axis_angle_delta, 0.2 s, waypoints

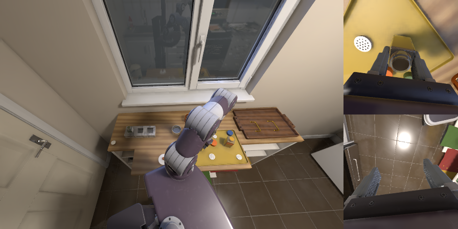R 239 -499 1082, 0 0 -100, 0 100 0, 94. L 333 311 926, 0 0 -100, -23 97 0, 48. Base. Head 67 52. Camera -28 68 1759, 25 57 -78, 92 -40 0

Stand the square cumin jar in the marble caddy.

right position: 0.0 0.0 0.0; rotation: -0.40 -0.92 -0.06 0.1
left position: 0.0 0.1 0.6; rotation: -0.02 -0.98 -0.18 0.1; gripper: 3.8
base: 0.0 0.0 0.0
head: -0.1 0.0
